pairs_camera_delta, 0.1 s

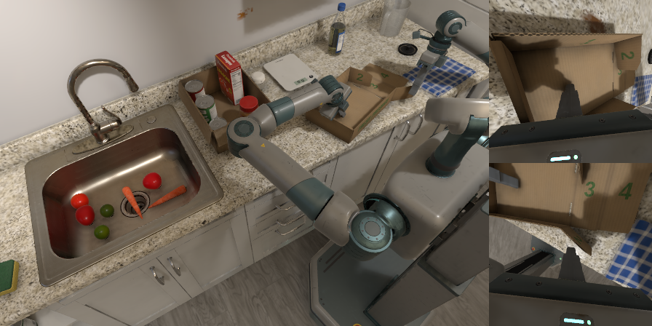R 657 -279 1245, -12 72 69, 70 -43 57, 0. L 390 -197 1280, 43 18 88, 56 -82 -11, 0. Base. Camera 1113, -8 -59 -81

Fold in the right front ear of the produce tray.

R: position x=-6 y=-33 z=+43 rotation rx=-0.7 ry=+0.8 rz=-0.5 grip=+1 | L: position x=+2 y=+11 z=+14 rotation rx=-1.3 ry=-0.6 rz=+0.6 grip=+1 | base forward=+0 left=+0 turn_left=+0.0
